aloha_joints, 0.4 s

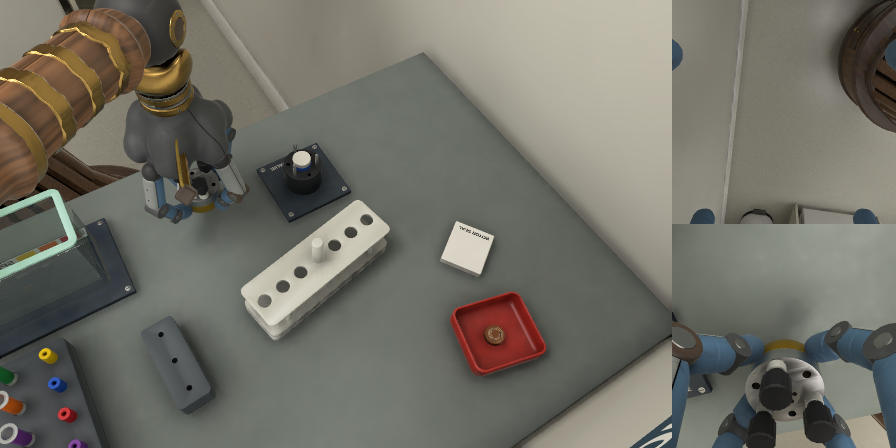R joints 54 101 -102 135 89 -74 -72, 485 -189 65, 0 0 -100, -89 45 0, 52, tips 0 -35 178, 36 0 178, 0 36 178, -35 0 178. L joints -103 -66 103 136 82 -115 144, 468 356 109, 0 0 -100, 0 -100 0, 195, tips 0 110 179, 110 0 179, 0 -110 179, -110 0 179. Torso joints 264. Base. Camera 688 -595 688, -1 50 -86, 100 6 2
[-1.789, -1.156, 1.800, 2.374, 1.425, -2.015, 2.511, 1.00, 0.000, 0.110, 0.179, 0.110, 0.000, 0.179, 0.000, -0.110, 0.179, -0.110, 0.000, 0.179, 0.936, 1.761, -1.788, 2.359, 1.547, -1.286, -1.264, 0.26, 0.000, -0.035, 0.178, 0.036, 0.000, 0.178, 0.000, 0.036, 0.178, -0.035, 0.000, 0.178, 0.264, 0.000, 0.000, 0.000]

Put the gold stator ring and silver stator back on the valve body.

[-1.791, -1.156, 1.801, 2.372, 1.426, -2.015, 2.510, 1.00, 0.000, 0.110, 0.179, 0.110, 0.000, 0.179, 0.000, -0.110, 0.179, -0.110, 0.000, 0.179, 0.873, 1.804, -1.703, 2.241, 1.673, -1.326, -1.331, 0.19, 0.000, -0.017, 0.169, 0.010, 0.000, 0.165, 0.000, 0.009, 0.165, -0.008, 0.000, 0.165, 0.264, 0.000, 0.000, 0.000]
